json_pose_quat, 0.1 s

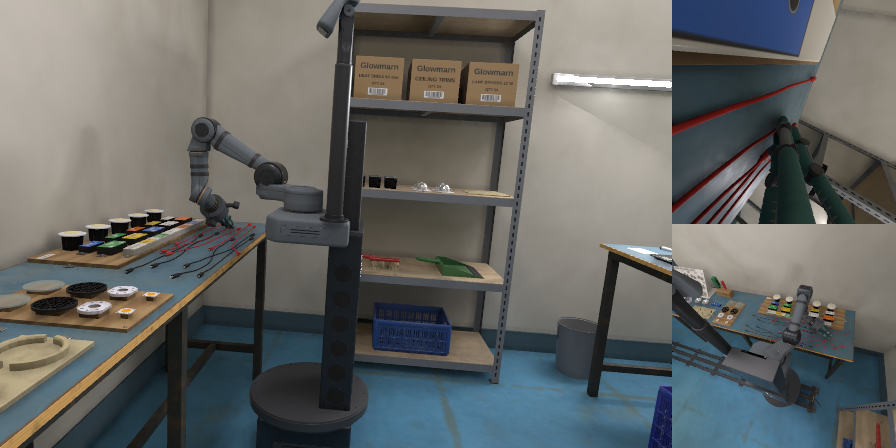R 420 -350 779, -13 -86 -50, 82 -38 43, 14. Base. Camera -154 1601 1124, 6 -99 -16, -100 -7 6
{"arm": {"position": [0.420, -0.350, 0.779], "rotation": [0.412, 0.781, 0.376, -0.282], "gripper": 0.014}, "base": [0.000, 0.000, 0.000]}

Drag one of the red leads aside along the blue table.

{"arm": {"position": [0.422, -0.350, 0.778], "rotation": [0.411, 0.781, 0.378, -0.280], "gripper": 0.000}}
